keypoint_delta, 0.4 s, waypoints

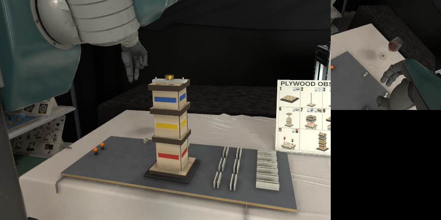R -125 159 949, 0 100 0, 12 0 99, 28, tips 15 25 124, 24 68 125, 6 68 126, -10 40 66, -21 40 60. Base. Camera 498, -1 29 96, 100 5 0

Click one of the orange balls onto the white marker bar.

R409610533508500494494500504t500500500i501500500m500500500r500500500l500500500 B500500500
